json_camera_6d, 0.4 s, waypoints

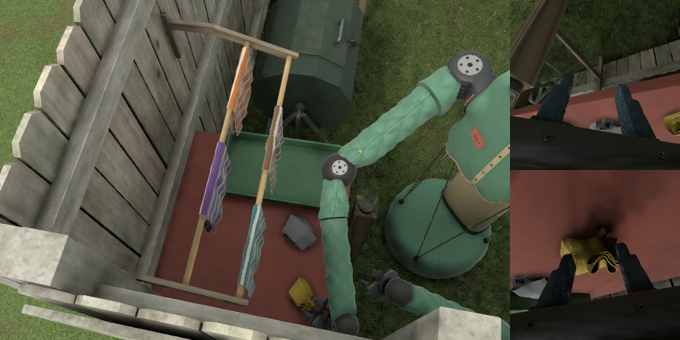R 202 487 1702, -40 -3 92, -65 71 -26, 48. L 417 390 1729, -21 0 98, -82 55 -18, 49. Base. Camera 1820, -8 -41 -91
{"right": {"position": [0.202, 0.487, 1.702], "rotation": [0.642, 0.705, 0.303, -0.655, 0.709, -0.263], "gripper": 0.048}, "left": {"position": [0.417, 0.390, 1.729], "rotation": [0.538, 0.836, 0.111, -0.817, 0.549, -0.177], "gripper": 0.049}, "base": [0.000, 0.000, 0.000]}

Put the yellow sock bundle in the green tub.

{"right": {"position": [0.201, 0.476, 1.677], "rotation": [0.674, 0.733, 0.088, -0.697, 0.672, -0.251], "gripper": 0.063}, "left": {"position": [0.417, 0.391, 1.729], "rotation": [0.538, 0.836, 0.111, -0.817, 0.549, -0.177], "gripper": 0.049}, "base": [0.000, 0.000, 0.000]}
